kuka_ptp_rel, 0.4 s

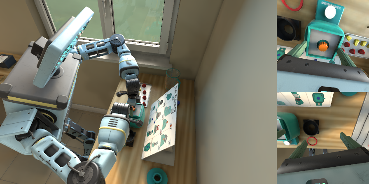R joints 126 43 -103 123 -83 82 -102, 400 -166 197, 0 0 -100, 0 -100 0, 110. L joints 121 21 -110 102 95 -72 65, 457 61 126, 1 0 -100, 25 97 0, 103. Torso joints 447. Base. Camera 447 -607 1005, 4 68 -74, 100 -5 1

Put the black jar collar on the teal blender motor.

R: PTP_REL {A1 -4.47, A2 -6.01, A3 -2.31, A4 -2.39, A5 -5.30, A6 -3.95, A7 9.91}
L: PTP_REL {A1 4.13, A2 3.17, A3 0.85, A4 2.80, A5 3.29, A6 -1.84, A7 -1.25}
SET_torso({t1 -1.1})
